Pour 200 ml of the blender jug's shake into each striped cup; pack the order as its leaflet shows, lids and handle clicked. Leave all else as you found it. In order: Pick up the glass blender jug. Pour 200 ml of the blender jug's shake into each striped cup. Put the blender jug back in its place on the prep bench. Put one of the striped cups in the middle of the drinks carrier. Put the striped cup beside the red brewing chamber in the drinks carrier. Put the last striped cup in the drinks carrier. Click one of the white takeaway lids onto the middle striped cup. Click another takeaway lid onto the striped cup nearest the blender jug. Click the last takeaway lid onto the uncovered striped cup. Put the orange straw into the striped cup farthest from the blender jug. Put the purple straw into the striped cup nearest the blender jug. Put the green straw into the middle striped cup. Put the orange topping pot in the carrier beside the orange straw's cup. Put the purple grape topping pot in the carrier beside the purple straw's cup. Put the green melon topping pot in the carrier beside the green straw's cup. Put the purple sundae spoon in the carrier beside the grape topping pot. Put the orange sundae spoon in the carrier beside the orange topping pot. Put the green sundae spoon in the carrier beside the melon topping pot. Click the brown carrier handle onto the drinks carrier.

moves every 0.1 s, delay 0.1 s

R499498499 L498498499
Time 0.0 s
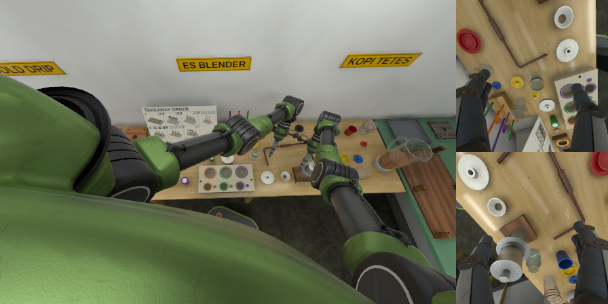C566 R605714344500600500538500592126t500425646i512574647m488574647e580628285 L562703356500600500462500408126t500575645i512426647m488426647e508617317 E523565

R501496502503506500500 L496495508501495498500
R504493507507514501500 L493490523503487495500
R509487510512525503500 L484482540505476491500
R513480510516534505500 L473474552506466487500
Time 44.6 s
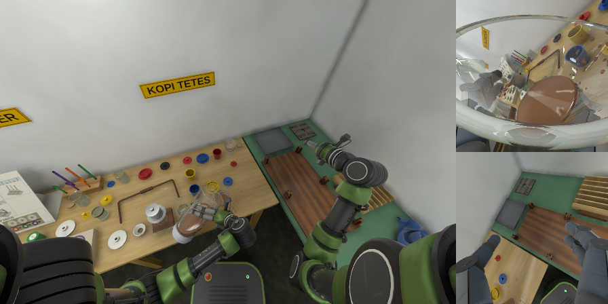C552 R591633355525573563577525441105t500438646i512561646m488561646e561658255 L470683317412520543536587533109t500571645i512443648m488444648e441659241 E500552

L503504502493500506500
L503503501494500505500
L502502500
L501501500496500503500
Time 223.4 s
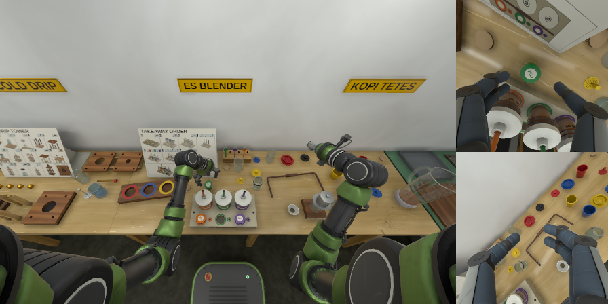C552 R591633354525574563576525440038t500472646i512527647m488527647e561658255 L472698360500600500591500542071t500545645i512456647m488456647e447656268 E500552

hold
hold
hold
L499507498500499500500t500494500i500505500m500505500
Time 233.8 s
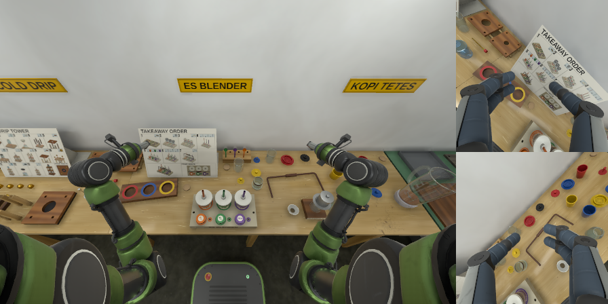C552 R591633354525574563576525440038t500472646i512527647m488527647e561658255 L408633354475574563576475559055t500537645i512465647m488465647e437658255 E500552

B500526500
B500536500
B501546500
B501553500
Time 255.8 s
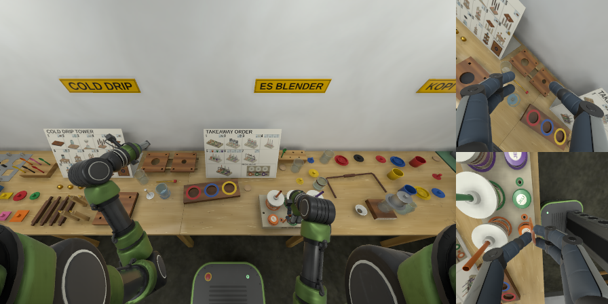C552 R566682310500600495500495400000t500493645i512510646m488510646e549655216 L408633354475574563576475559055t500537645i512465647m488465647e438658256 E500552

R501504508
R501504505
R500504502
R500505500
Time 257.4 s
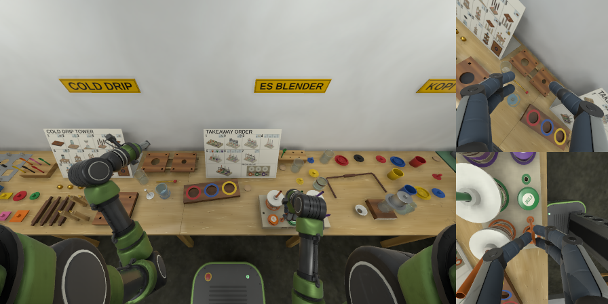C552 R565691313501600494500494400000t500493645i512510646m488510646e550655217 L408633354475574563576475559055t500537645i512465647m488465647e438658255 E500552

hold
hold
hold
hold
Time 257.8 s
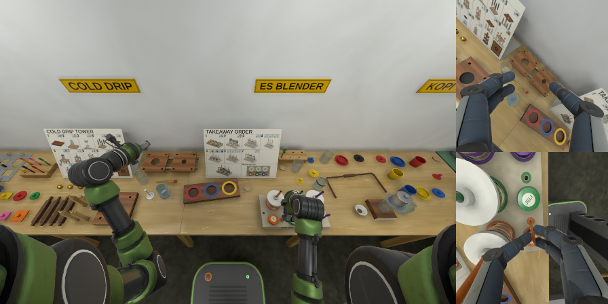C552 R565693313501600494500494400000t500493645i512510646m488510646e550655216 L408633354475574563576475559055t500537645i512465647m488465647e438658256 E500552

hold
hold
R501499499
hold
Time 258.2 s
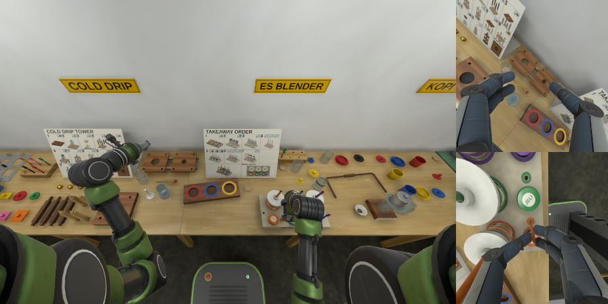C552 R565693313501600494500494400000t500493645i512510646m488510646e550655216 L408633354475574563576475559055t500537645i512465647m488465647e438658256 E500552

hold
hold
Rt500505498i500494497m500494498
R500498499t500502499i500498499m500498499
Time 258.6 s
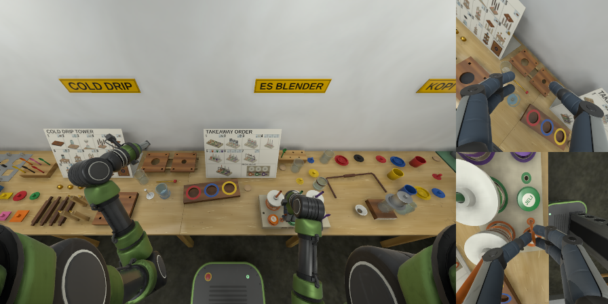C552 R565693313501600494500494400000t500493645i512510646m488510646e550655216 L408633354475574563576475559055t500537645i512465647m488465647e438658256 E500552

Rt500499500i500501500m500501500
R500495499t500498500i500502500m500502500
R501483500t500497500i500504500m500504500
R502467504t500496500i500505500m500504500
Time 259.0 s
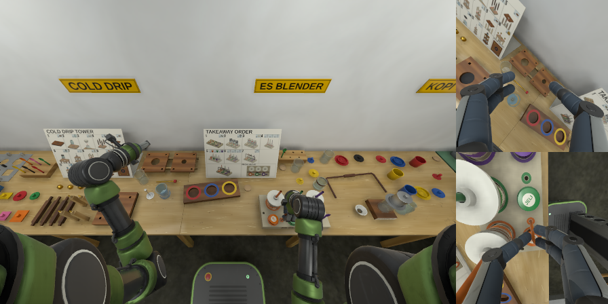C552 R565692313501600494500494400004t500490645i512512646m488512647e550655217 L408633354475574563576475559055t500537645i512465647m488465647e438658256 E500552

R504453518500498500500t500487500i500512500m500512500
R507446531500496501500t500483500i500514500m500514500
R512444543501494502500i500511500m500511500
R515445549501492502500i500506500
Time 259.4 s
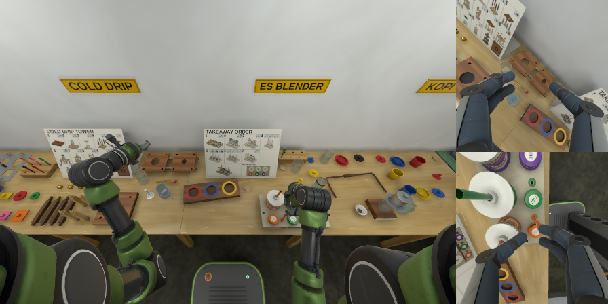C552 R566679319501600494502494400024t500480646i512521646m488521647e552657227 L408633355475574563576475559055t500537645i512465647m488465647e438658256 E500552

R518454557501491501500
R519466563501490500500
R519480568501491500500
R518492572501492500500
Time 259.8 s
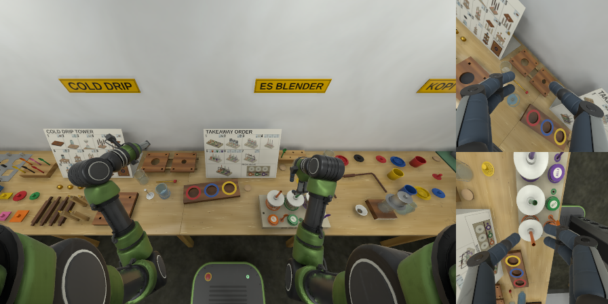C552 R572663337500600495512495401038t500472645i512527646m488527647e558658255 L408633354475574563576475559055t500537645i512465647m488465647e438658255 E500552

R517502573502493500500
R515509574502493500500
R513515573503494500500
R512520573503495500500
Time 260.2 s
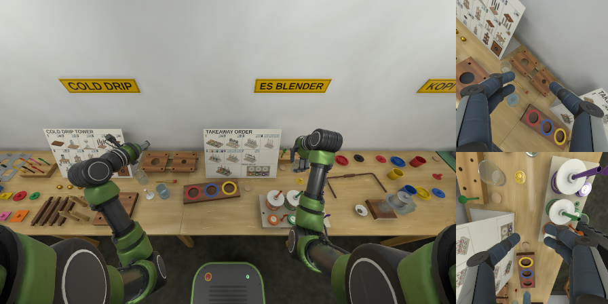C552 R579663366500600496522496403038t500472645i512527646m488527647e565650281 L408633354475574563576475559055t500537645i512465647m488465647e438658255 E500552

R510526571503496500500
R509530569503497500500
R507534566503497500500
R506535561
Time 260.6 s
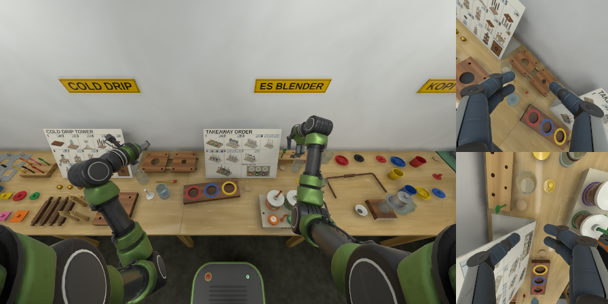C552 R582671390500600498527498404038t500472645i512527646m488527647e568641297 L408633354475574563576475559055t500537645i512465647m488465647e438658255 E500552

R505532549
R504525535502499499500
R502516519
hold
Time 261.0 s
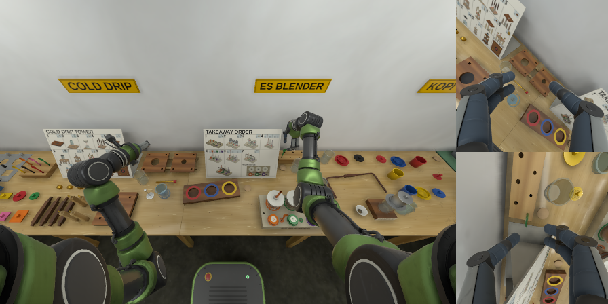C552 R584681407500600499529499404038t500472645i512527646m488527647e570632307 L408633354475574563576475559055t500537645i512465647m488465647e438658254 E500552

hold
hold
hold
hold
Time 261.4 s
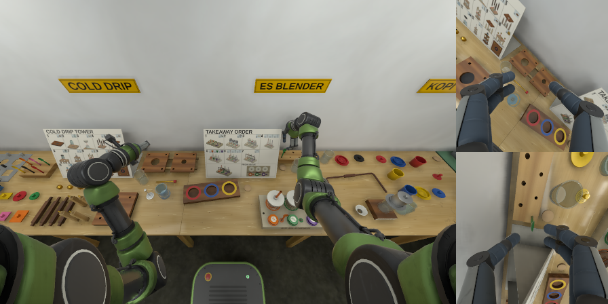C552 R584683408501600500529499404038t500472645i512527646m488527647e570632307 L408633354475574563576475559055t500537645i512465647m488465647e438658255 E500552

hold
R499505499500500501500t500505500i500495500m500495500
R499512499
R500519499t500505500m500495500
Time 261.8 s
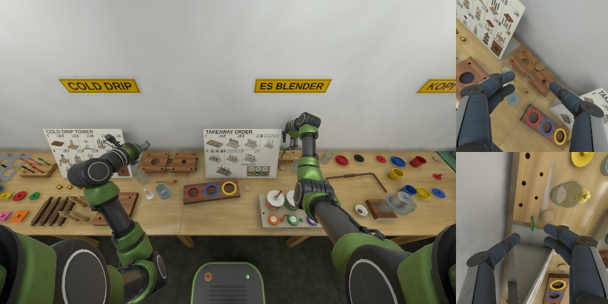C552 R584684408500600500529500404034t500474645i512525646m488525647e570632307 L408633354475574563576475559055t500537645i512465647m488465647e438658255 E500552

R500521499t500505500i500495500m500495500
R500520499501500500500t500505500i500495500m500495500
R500517499t500505500i500495500m500495500
R500512498t500505500i500495500m500495500
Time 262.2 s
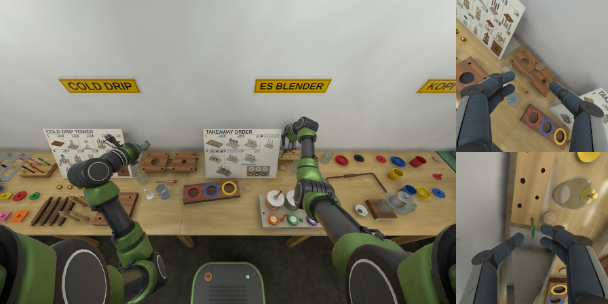C552 R584691408500600500529500404022t500480645i512520646m488519647e570632307 L408633354475574563576475559055t500537645i512465647m488465647e438658255 E500552

R500508499t500505500i500495500m500495500
Rt500505500i500495500m500495500
Rt500505500i500495500m500495500
Rt500505500i500495500m500495500
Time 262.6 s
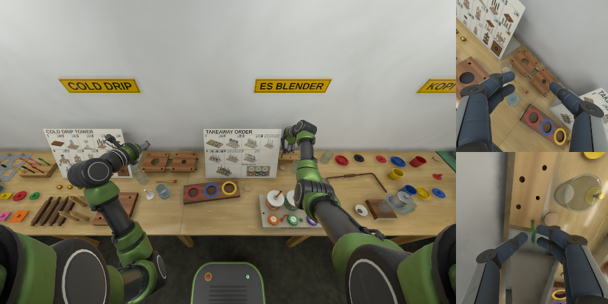C552 R584694408500600500529500404011t500486645i512514647m488513647e570632307 L408633354475574563576475559055t500537645i512465647m488465647e438658255 E500552

Rt500505500i500495500m500495500
Rt500505500i500495500m500495500
Rt500503500i500495500m500494500
Rt500502499i500498499m500498499
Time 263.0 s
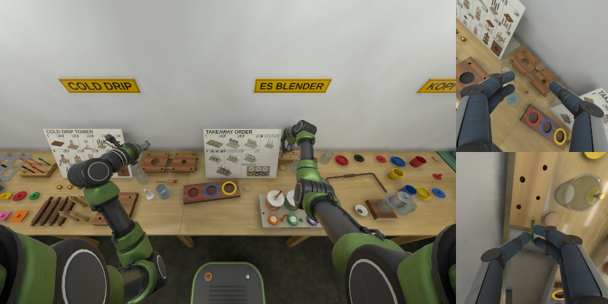C552 R584694408500600500529500404002t500490646i512510647m488509647e570632307 L408633354475574563576475559055t500537645i512465647m488465647e438658255 E500552

Rt500506497i500496498m500496498
Rt500509495i500495496m500494496
R500496499i500494497
R500481499t500509496i500493497m500493497
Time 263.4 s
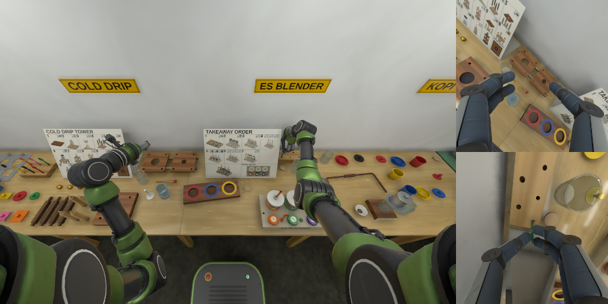C552 R584694408500600500529500404001t500491645i512509646m488508647e570632307 L408633354475574563576475559055t500537645i512465647m488465647e438658255 E500552

R500462497t500508497
R499444491
R497436482
R495436466500499500500
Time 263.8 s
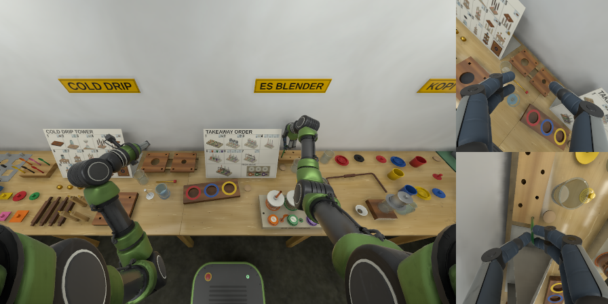C552 R584681407500600501529501404000t500491645i512509646m488508646e569634305 L408633354475574563576475559055t500537645i512465647m488465647e438658254 E500552

R493439452499498500500
R492442443499497500500
R492444439499497501500
R492445439
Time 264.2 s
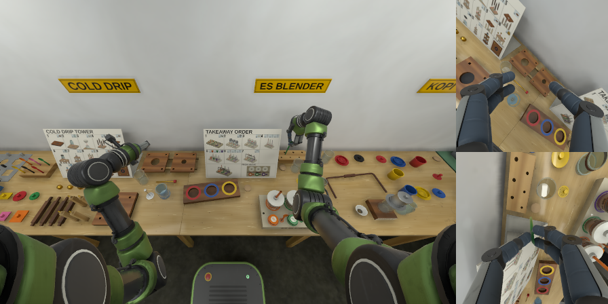C552 R581660392500600501531501405000t500491645i512509646m488508647e568641297 L408633354475574563576475559055t500537645i512465647m488465647e438658255 E500552

R492446440499498501500
R492452447499498500500
R493461456
R496475472498498500500
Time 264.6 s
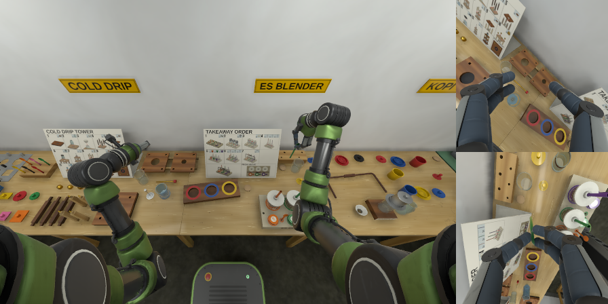C552 R579642373500600502534502406000t500491645i512509646m488508647e568644292 L408633354475574563576475559055t500537645i512465647m488465647e438658255 E500552

hold
hold
hold
hold
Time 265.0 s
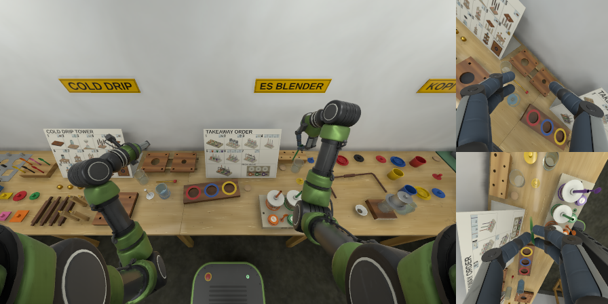C552 R578638368500600500535500406000t500491645i512509646m488508647e569643293 L408633354475574563576475559055t500537645i512465647m488465647e438658255 E500552

B499500499
B495505491
B486514476
B477525458
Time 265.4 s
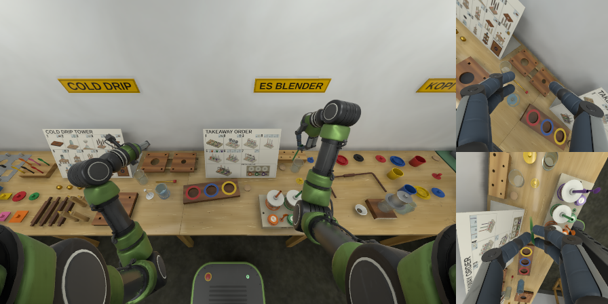C552 R578638367500600500535500406000t500491645i512509646m488508647e568643290 L408633353475574563576475559055t500537645i512465647m488465647e436658253 E500552

B469534444
B464540434
B461543430
B463542432
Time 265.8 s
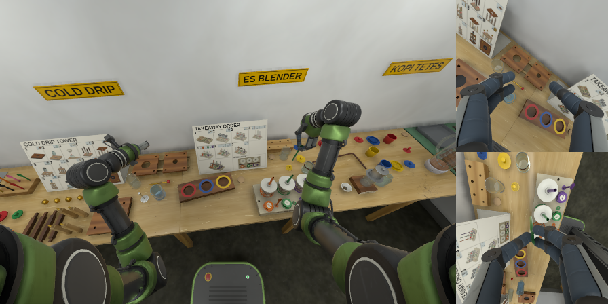C552 R578638367500600500535500406000t500491645i512509646m488508647e568644289 L408633353475573563576475559055t500537645i512465647m488465647e436658254 E500552

R500501502 B467537439
B474529451
B482519466
B492509484
